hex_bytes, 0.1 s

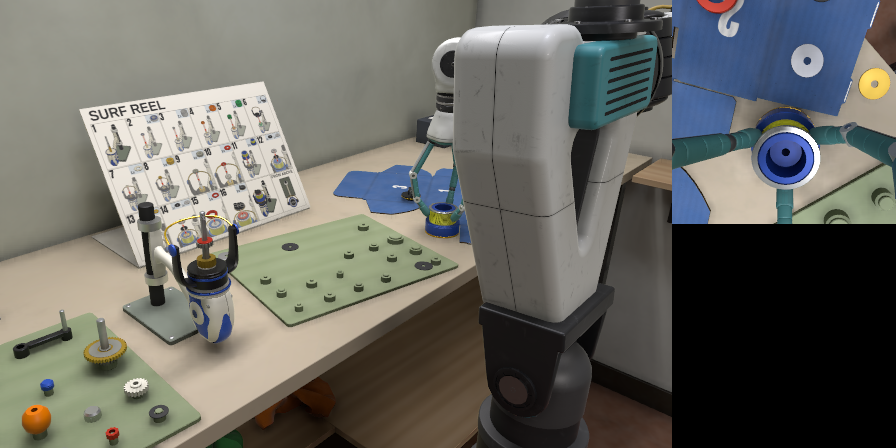R 217 441 1104, 0 100 0, -48 0 -88, 48, tips 0 -28 199, 27 16 199, -27 16 199. Camera 486, 0 39 92, 100 -1 0

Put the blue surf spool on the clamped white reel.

7FF806799800800800CFF800800800800800800800800800
